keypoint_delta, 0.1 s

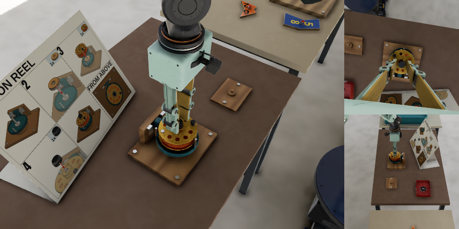R 20 629 523, 0 100 0, -56 0 -83, 38. Camera 760, 1 76 65, 100 -1 0

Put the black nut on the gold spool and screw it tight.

R500500500500500500500500500
